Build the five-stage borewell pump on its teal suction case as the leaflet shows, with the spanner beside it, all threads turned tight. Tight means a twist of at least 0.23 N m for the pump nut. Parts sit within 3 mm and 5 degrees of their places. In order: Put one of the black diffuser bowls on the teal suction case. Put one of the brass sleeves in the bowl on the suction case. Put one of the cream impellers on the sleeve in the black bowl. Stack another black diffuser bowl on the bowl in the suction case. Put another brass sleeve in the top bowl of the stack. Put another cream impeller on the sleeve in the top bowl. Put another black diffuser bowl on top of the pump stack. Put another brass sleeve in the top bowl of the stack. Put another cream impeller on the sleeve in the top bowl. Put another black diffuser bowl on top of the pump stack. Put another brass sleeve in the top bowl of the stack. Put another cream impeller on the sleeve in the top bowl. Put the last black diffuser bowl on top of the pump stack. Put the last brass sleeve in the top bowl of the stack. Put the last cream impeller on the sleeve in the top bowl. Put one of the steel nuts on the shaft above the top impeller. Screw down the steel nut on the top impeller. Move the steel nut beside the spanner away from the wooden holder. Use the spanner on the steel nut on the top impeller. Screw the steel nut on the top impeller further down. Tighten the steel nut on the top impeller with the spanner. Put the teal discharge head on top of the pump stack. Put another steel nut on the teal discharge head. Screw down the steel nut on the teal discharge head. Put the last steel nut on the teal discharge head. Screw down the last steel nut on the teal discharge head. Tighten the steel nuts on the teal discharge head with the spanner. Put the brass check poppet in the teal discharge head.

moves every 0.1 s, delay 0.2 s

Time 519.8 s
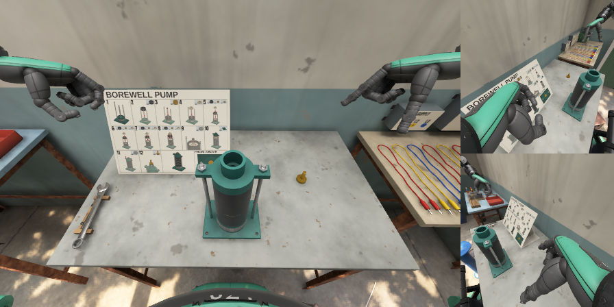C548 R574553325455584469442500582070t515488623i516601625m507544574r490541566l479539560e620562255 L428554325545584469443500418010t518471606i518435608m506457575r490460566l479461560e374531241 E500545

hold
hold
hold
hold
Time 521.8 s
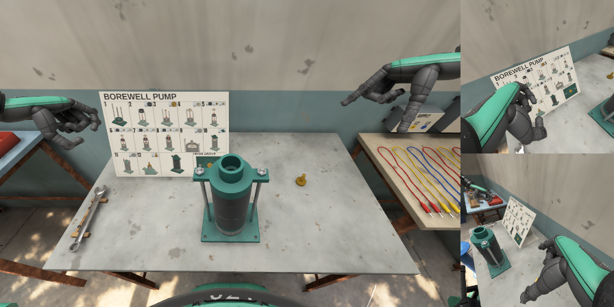C547 R574553325455584469442500582070t515488623i516601625m507544574r490541566l479539560e620562255 L421570325544589494485501401016t517475606i517431608m506457575r490460566l479461560e374534223 E500545

L503517504498481505500
L505517505498481506500
L506517506499481506500
L507517507499481506500
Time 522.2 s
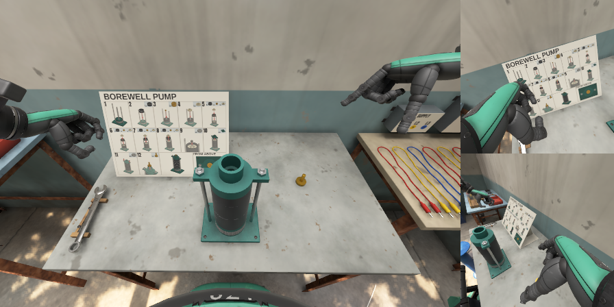C547 R574553325455584469442500582070t515488623i516601625m507544574r490541566l479539560e620562255 L421578327538592503511499401016t517475606i517431608m506457575r490460566l479461560e374534221 E500545

L508517507498481505500
L508517507498481505500
L508517506498481506500
L505518504499481506500
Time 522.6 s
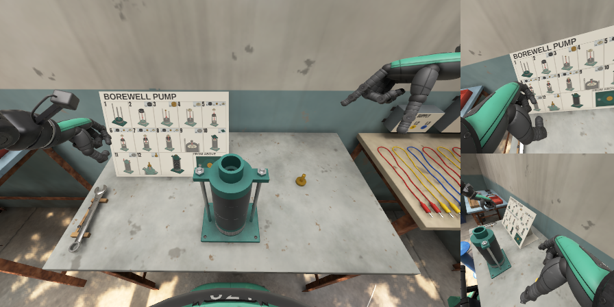C547 R574553325455584469442500582070t515488623i516601625m507544574r490541566l479539560e620562255 L423585330529595510537499407016t517475606i517431608m506457575r490460566l479461560e373534229 E500545

L503519503499481506500
L499520500498481505500
L496520498498481505500
L492522495499481506500e506505523
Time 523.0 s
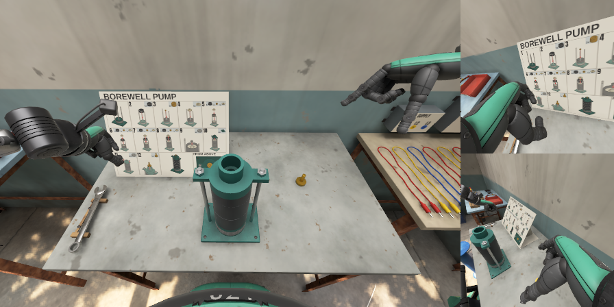C547 R574553325455584469442500582070t515488623i516601625m507544574r490541566l479539560e620562255 L425593332517597515563501422016t517475606i517431608m506457575r490460566l479461560e375536244 E500545

L490522493499481506500e507505522
L487522491497481505500e506505518
L485523489496481503500e505505514
L482523487496481502500
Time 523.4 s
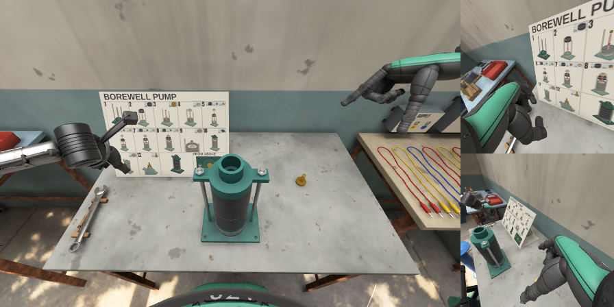C547 R574553325455584469442500582070t515488623i516601625m507544574r490541566l479539560e620562255 L422601330507598516579504439016t517475606i517431608m506457575r490460566l479461560e377538250 E500545

L479524485496481502500
L476525483496481502500
L473525482496481502500
L470526480495481502500
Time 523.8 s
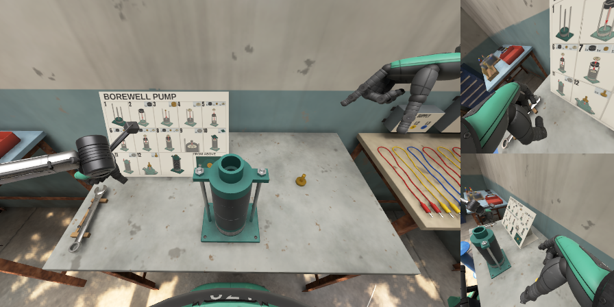C547 R574553325455584469442500582070t515488623i516601625m507544574r490541566l479539560e620562255 L414611325500599512593504463016t517475606i517431608m506457575r490460566l479461560e378540254 E500545

L469526478495481502500
L468525477496482502500
L470523478497484502500
L476517483497488501500
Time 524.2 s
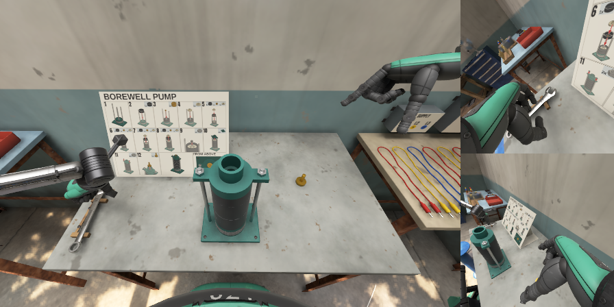C547 R574553325455584469442500582070t515488623i516601625m507544574r490541566l479539560e620562255 L402622317495600505599505488016t517475606i517431608m506457575r490460566l479461560e378542253 E500545

L484511489498492501500
L491506494499496500500
L496503496499498500500
L498501498
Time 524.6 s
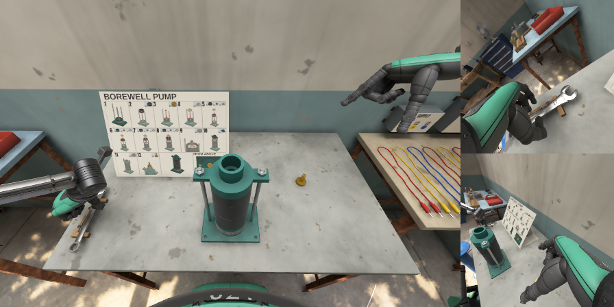C547 R574553325455584469442500582070t515488623i516601625m507544574r490541566l479539560e620562255 L392629310493600500600507506016t517475606i517431608m506457575r490460566l479461560e377543251 E500545

L499501499500499500500
hold
hold
hold
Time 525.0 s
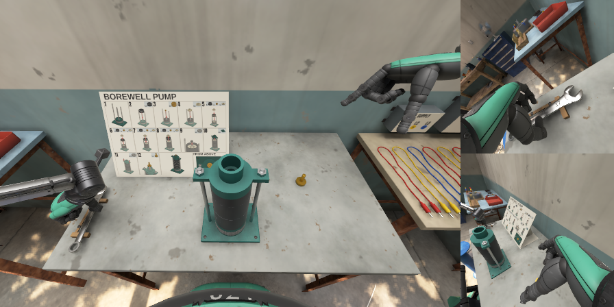C547 R574553325455584469442500582070t515488623i516601625m507544574r490541566l479539560e620562255 L391630308493600500599507509016t517475606i517431608m506457575r490460566l479461560e377543250 E500545

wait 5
L500500501500500501500
L502501502500500502500
L503502503500499503500
L504503503499499503500
L504503503499499503500
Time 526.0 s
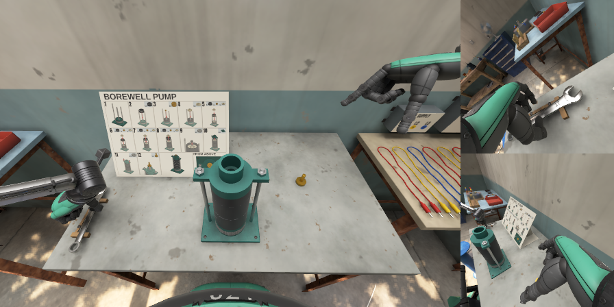C547 R574553325455584469442500582070t515488623i516601625m507544574r490541566l479539560e620562255 L391631309492600500599508509016t517475606i517431608m506457575r490460566l479461560e377544251 E500545

L504503503500499503500
L504503503500499503500
L504503503500500503500
L503503503500500503500e505501511
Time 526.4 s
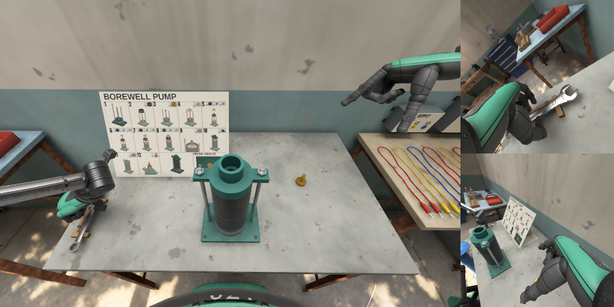C547 R574553325455584469442500582070t515488623i516601625m507544574r490541566l479539560e620562255 L393632310488599499599512510016t517475606i517431608m506457575r490460566l479461560e379545255 E500545

L501504501
L499504500500499501500
L498505497
L498504497
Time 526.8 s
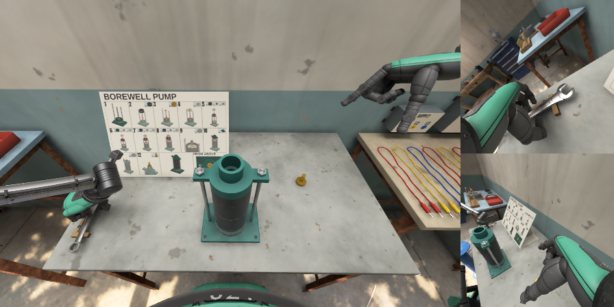C547 R574553325455584469442500582070t515488623i516601625m507544574r490541566l479539560e620562255 L394633311484599499598516511016t517475606i517431608m506457575r490460566l479461560e381546259 E500545

L498504497
L498504497
L498504497
L497504497
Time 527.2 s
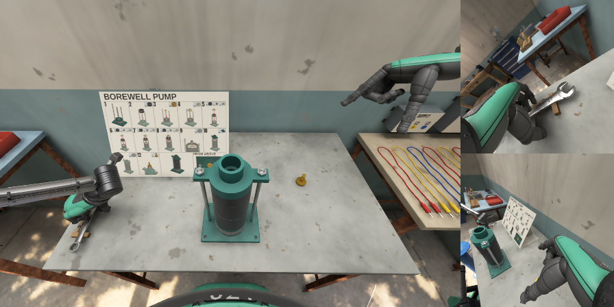C547 R574553325455584469442500582070t515488623i516601625m507544574r490541566l479539560e620563255 L393635310484599498598516511016t517475606i517431608m506457575r490460566l479461560e381547259 E500545

L497504498
L498504498
L498504498
L498505497
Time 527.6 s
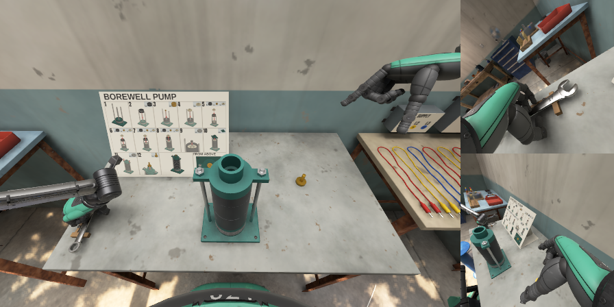C547 R574553325455584469442500582070t515488623i516601625m507544574r490541566l479539560e620563255 L392637309484599498598516511016t517475606i517431608m506457575r490460566l479461560e381547258 E500545

L498505497
L500499500
Lt500501502
hold
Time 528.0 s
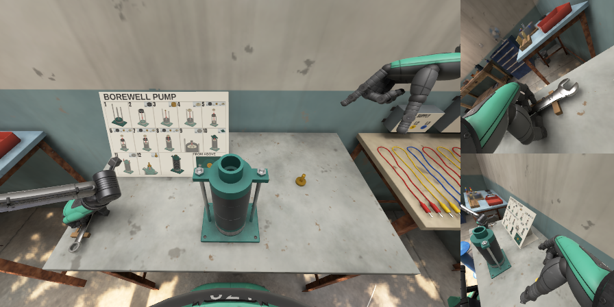C547 R574553325455584469442500582070t515488623i516601625m507544574r490541566l479539560e619563255 L391638309484599499598516511016t517475605i517431608m506457575r490460566l479461560e380548258 E500545

hold
hold
hold
L501500500500500498500t500500499
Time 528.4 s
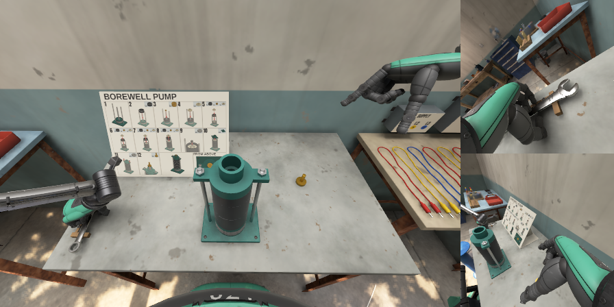C547 R574553325455584469442500582070t515488623i516601625m507544574r490541566l479539560e620562255 L392638309484599498598516511016t517475607i517431608m506457575r490460566l479461560e381547258 E500545

L501499500500500495500
L500498500501500494500
L500497499501500494500
L500498499
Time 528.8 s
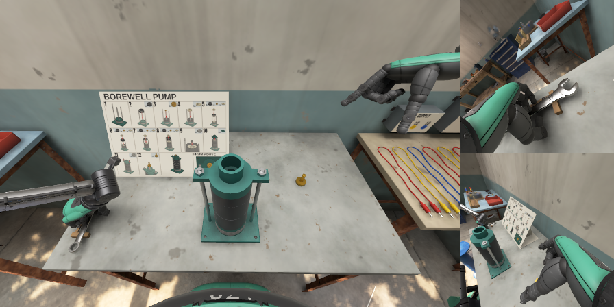C547 R574553325455584469442500582070t515488623i516601625m507544574r490541566l479539560e620562255 L392638309487599498598513511016t517475606i517431608m506457575r490460566l479461560e380547257 E500545

Lt500500501
hold
hold
hold
Lt500496500i500504500
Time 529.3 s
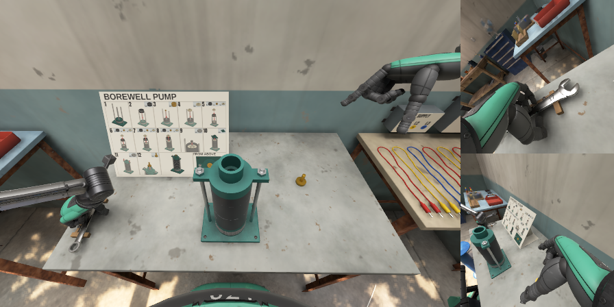C547 R574553325455584469442500582070t515488623i516601625m507544574r490541566l479539560e620562255 L392637309492600499599508511016t517475607i517431608m506457575r490460566l479461560e379546255 E500545

Lt501495500i501509500
Li500505500
Li500505500
Lt500499500i500501500
Lt500498500
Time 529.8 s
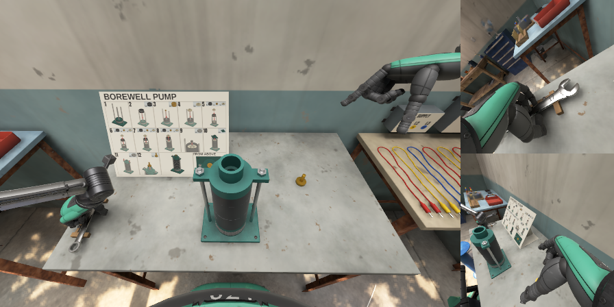C547 R574553325455584469442500582070t515488623i516601625m507544574r490541566l479539560e620562255 L392637309492600499599508511009t518471607i518438608m506457575r490460566l479461560e379546255 E500545

Lt500496500
Lt500499499i501503499m500500499r500500499
Lt500497497i501506497m500500497r500500497l500499498
Lt500494496i501509496l500500497
Lm500500497r500500497
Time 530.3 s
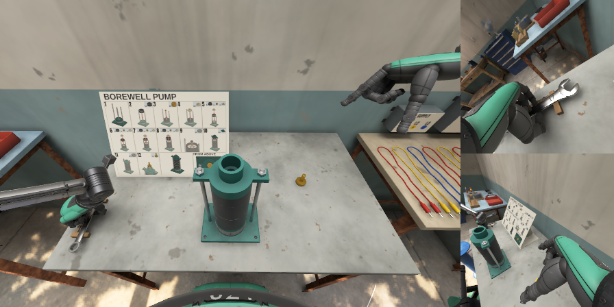C547 R574553325455584469442500582070t515488623i516601625m507544574r490541566l479539560e620563255 L392637309492600499599508511006t518468607i518438608m507457574r490460566l479461560e379546255 E500545

Lt501493498i502508497m500500497r500500497l501500497
Lm500500497r500500497
Lt501493497m500500497r500500497l501499498
Lm500500497r500500497l500500498
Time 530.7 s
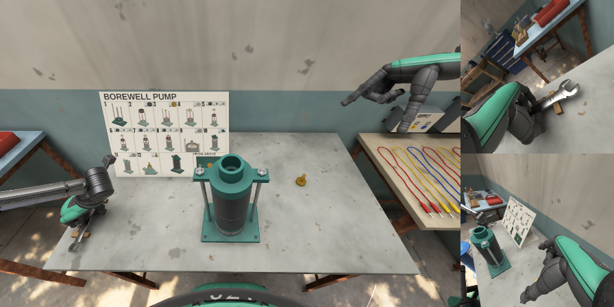C547 R574553325455584469442500582070t515488623i516601625m507544574r490541566l479539560e620562255 L392637309492600499599508511004t518468606i518440608m507457570r490460562l479461556e379546255 E500545

hold
L500496500m500500497r499499497l500500498
L500490500
L500489500t500495498i500505498m500499497l500499499
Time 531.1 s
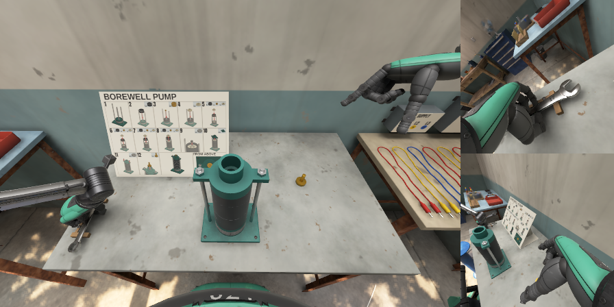C547 R574553325455584469442500582070t515488623i516601625m507544574r490541566l479539560e620562255 L392637309492600499599508511002t518466606i519442608m507457566r491460559l479461553e379546255 E500545

Lt500497500i500503500r500499499l500499499
Lt500499500i500501500l500499499
Li500501500r500498500l500499500
Lt500501500i499500500m500500502r500499501l500500501
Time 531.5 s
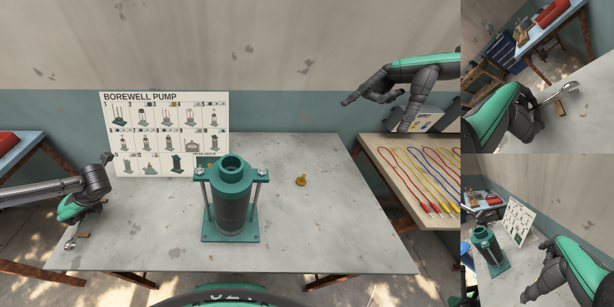C547 R574553325455584469442500582070t515488623i516601625m507544574r490541566l479539560e620562255 L392634309492600499599508512000t518463605i519446606m507456563r490459557l479460552e378545254 E500545

Lt500500501i500501500m500500503r500500502l501500502
L500501500m500501504r500501503l501501503
L500503500m500501504r500501503
L500505500t499499500m500500504r500501503l500501503
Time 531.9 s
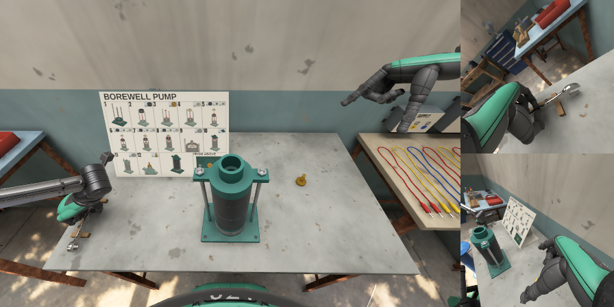C547 R574553325455584469442500582070t515488623i516601625m507544574r490541566l479539560e620562255 L392634309492600499599508511000t518464606i519446607m507456565r490458558l479459553e378545254 E500545

L500506500r500500503
L500506500m500500502r500500502l500500502
L500506499m500500502
L500499500r500500501
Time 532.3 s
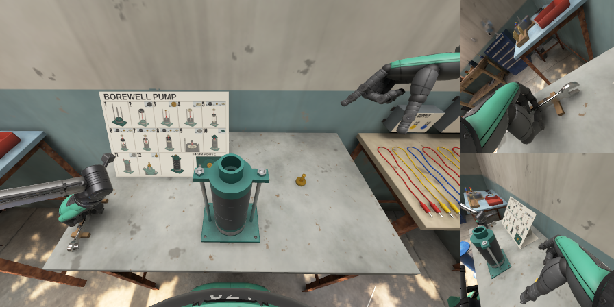C547 R574553325455584469442500582070t515488623i516601625m507544574r490541566l479539560e620563255 L392636309492600499599508511000t517464606i519446607m507456569r490459562l479460556e379545254 E500545

hold
hold
Ll501500501
L500500499
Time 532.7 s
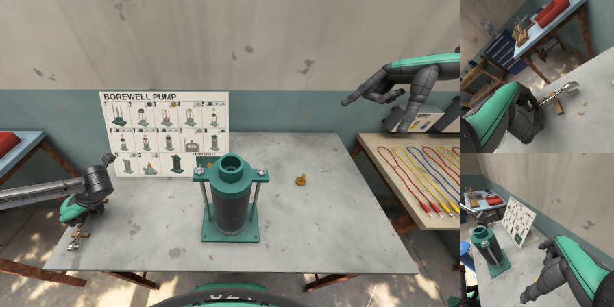C547 R574553325455584469442500582070t515488623i516601625m507544574r490541566l479539560e620562255 L392636309492600499599508511000t517464606i519446607m507456571r490459563l478460557e379546254 E500545

hold
hold
Li499500500
Lt499500500i500500501m500500501
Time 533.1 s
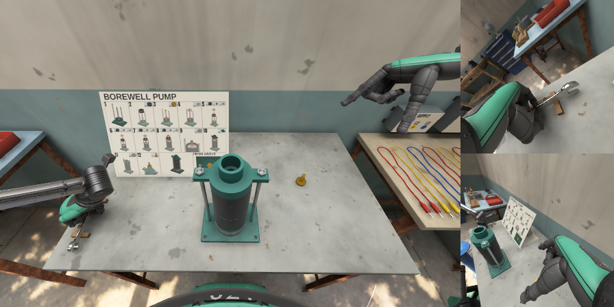C547 R574553325455584469442500582070t515488623i516601625m507544574r490541566l479539560e620563255 L392636309492600499599508511000t517464606i519446607m507456571r490459564l479460558e379546254 E500545

Lt500501500i500499500m500500501
Lt500502500i500498500m500499500
Lt500503500i500497499m500499500
Lt500503500i500497500m500501500
Li500497500m500501500
hold
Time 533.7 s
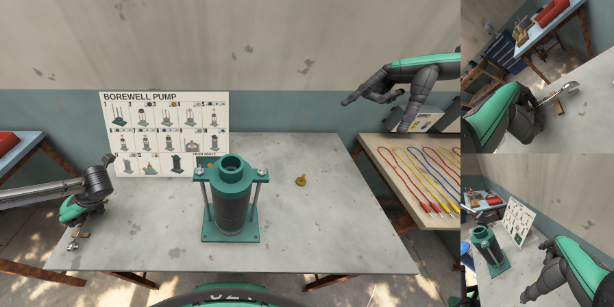C547 R574553325455584469442500582070t515488623i516601625m507544574r490541566l479539560e620563255 L392636309492600499599508511001t517466606i519444608m507456570r490459564l479460558e379546254 E500545

hold
Lm500500501
Lt500503500i499495500m500500502r500500501
Lm499500503l500501501
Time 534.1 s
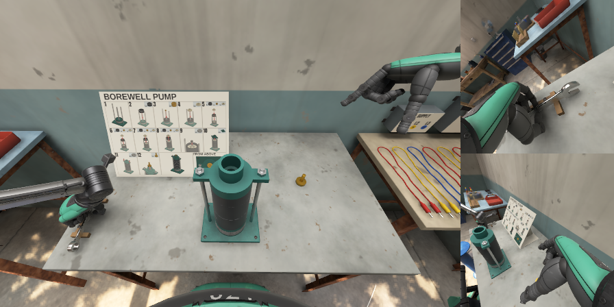C547 R574553325455584469442500582070t515488623i516601625m507544574r490541566l479539560e620563255 L392636309492600499599508511004t517468606i519441608m507457570r490459564l479460558e379546254 E500545

Li499496500m499500504r500500502
Lt501501500m499499504l500500501
Lt500503500i499496500m500499505r500501501l500500501
hold
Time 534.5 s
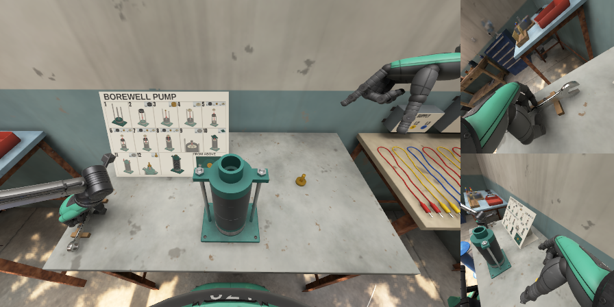C547 R574553325455584469442500582070t515488623i516601625m507544574r490541566l479539560e620562255 L392636309492600499599508511009t517470606i518436608m506457572r490459565l479461559e379546254 E500545

hold
Lm500500504
Lt500504500i500497500
hold
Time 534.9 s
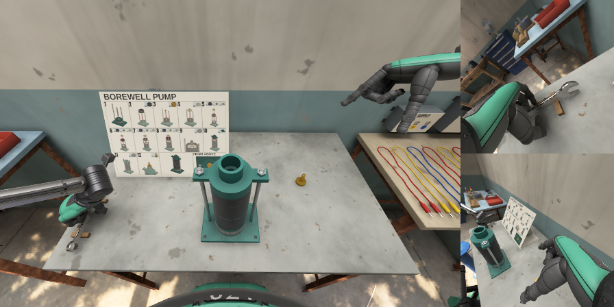C547 R574553325455584469442500582070t515488623i516601625m507544574r490541566l479539560e620563255 L392636309492600499599508512014t517473606i517432608m506456574r490460566l479461560e379545254 E500545

hold
hold
Lt499504500i499496500
Lm500499502
hold
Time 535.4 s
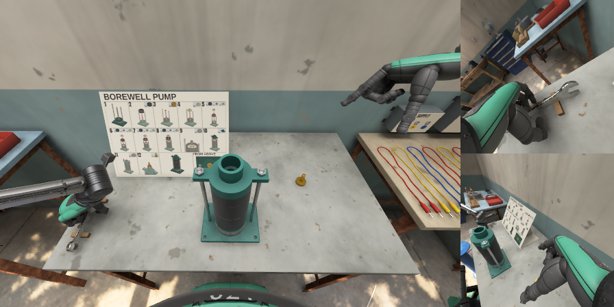C547 R574553325455584469442500582070t515488623i516601625m507544574r490541566l479539560e620563255 L392635309492600499599508512019t517477606i517429608m506457575r490460566l479461560e379545254 E500545

hold
hold
hold
L500497499
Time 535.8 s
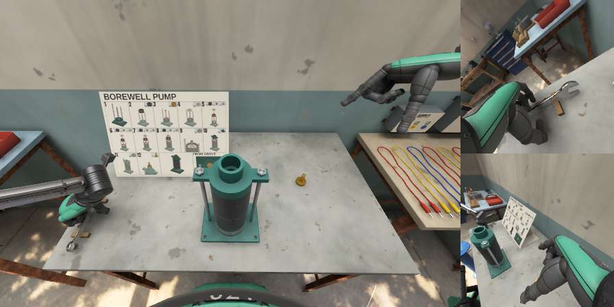C547 R574553325455584469442500582070t515488623i516601625m507544574r490541566l479539560e620563255 L392635309492600499599508512024t516480606i516426608m506456574r490460566l479461560e379545254 E500545

L500492499m499500503
L500487500m499500501
L500486501m500500498
hold
L500497500
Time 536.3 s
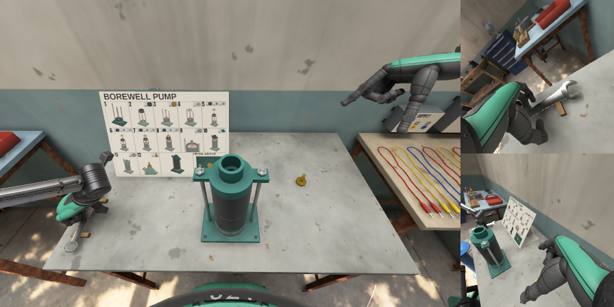C547 R574553325455584469442500582070t515488623i516601625m507544574r490541566l479539560e620562255 L392632308492600499599508511025t516480606i516426608m505456576r490460566l479461560e378544252 E500545

hold
hold
Lt500499501i500503500
Lt501496500i501505500
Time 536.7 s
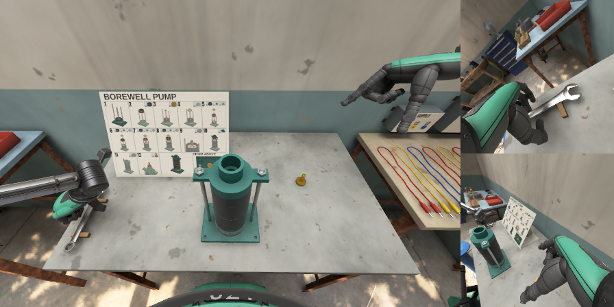C547 R574553325455584469442500582070t515488623i516601625m507544574r490541566l479539560e620562255 L392631309492600499599508511025t516480606i516426608m506456575r490460566l479461560e378544252 E500545

hold
hold
Lt500501500
Lt500499500i500503499m500500499l500500499
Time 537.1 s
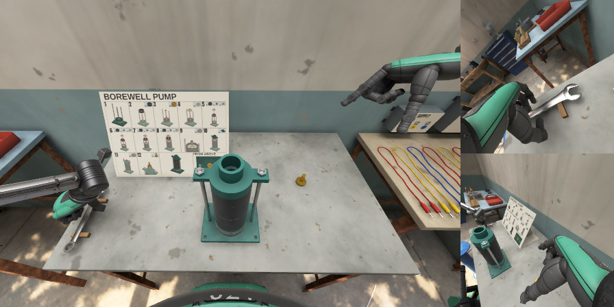C547 R574553325455584469442500582070t515488623i516601625m507544574r490541566l479539560e620562255 L392631309492600499599508511019t517477606i517430608m506456575r490460566l479461560e378544252 E500545

Lt500501500i500501500m500501500l501500500
Lt499500500i500501500l501500500
Lt500499500i500499500
Lt500498500
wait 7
L500500500500501500500
L500501502500502501500
L500503503500503502500
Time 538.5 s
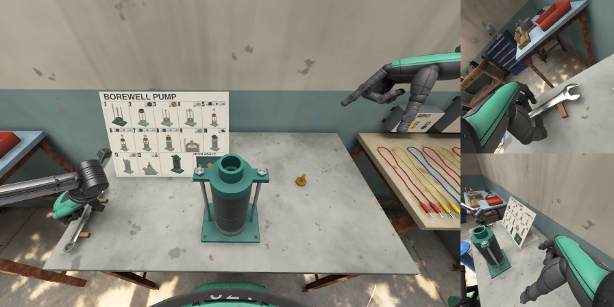C547 R574553325455584469442500582070t515488623i516601625m507544574r490541566l479539560e620563255 L392631309492600499599508511016t517475606i517431607m506457575r490460566l479461559e378544252 E500545

L500504504500504503500
L500504504500504503500
L499503504500503503500
L499503504500503503500
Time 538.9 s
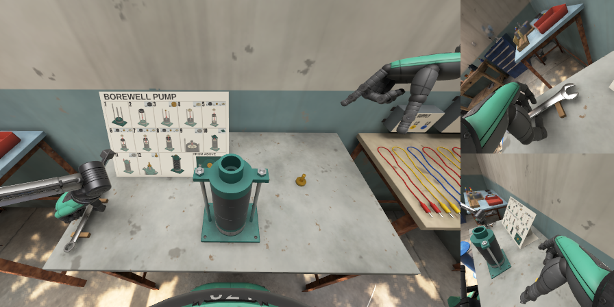C547 R574553325455584469442500582070t515488623i516601625m507544574r490541566l479539560e620563255 L392632310489599499599511507016t517475606i517431607m506457575r490460566l479461559e378545254 E500545

L499504503499503503500m500499500
L499504501500503502500
L498504499500501501500
L497504498
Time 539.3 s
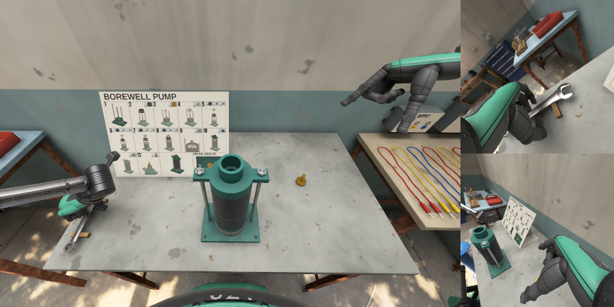C547 R574553325455584469442500582070t515488623i516601625m507544574r490541566l479539560e620562255 L391633311486599499599514503016t517475606i517431607m506457575r490460566l479461559e379546255 E500545

L497504497
L498504497
L498504497
L497504498
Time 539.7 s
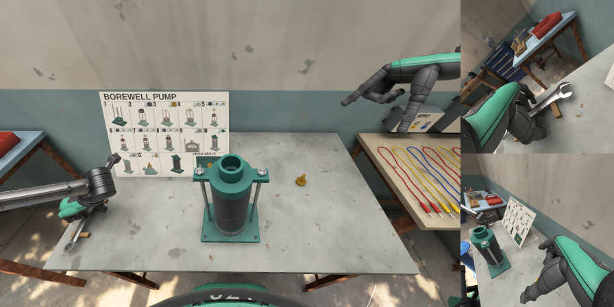C547 R574553325455584469442500582070t515488623i516601625m507544574r490541566l479539560e620562255 L390635311485599499599515502017t517475606i517431607m506456574r490460566l479461559e379546255 E500545

L497504497
L497504497
L498504497
L498504498
